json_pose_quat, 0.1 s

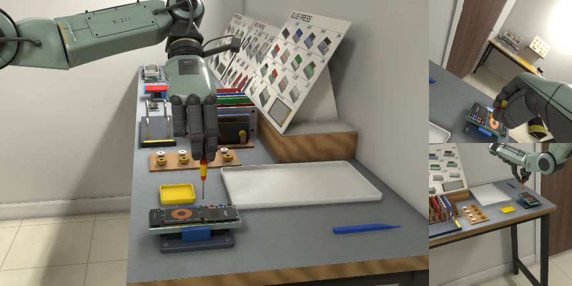R 596 -173 149, -3 -12 -99, -45 -89 12, 1, tips 21 45 148, 31 66 151, 8 63 149, -14 50 69. Base. Camera 245 -788 425, 49 80 -35, 85 -52 0
{"arm": {"position": [0.596, -0.173, 0.149], "rotation": [0.062, 0.971, -0.230, 0.001], "gripper": 0.001, "thumb": [0.021, 0.045, 0.148], "index": [0.031, 0.066, 0.151], "middle": [0.008, 0.063, 0.149], "ring": [-0.014, 0.050, 0.069]}, "base": [0.000, 0.000, 0.000]}

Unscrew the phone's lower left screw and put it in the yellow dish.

{"arm": {"position": [0.596, -0.174, 0.149], "rotation": [0.061, 0.972, -0.229, 0.000], "gripper": 0.000, "thumb": [0.022, 0.049, 0.147], "index": [0.030, 0.061, 0.149]}}
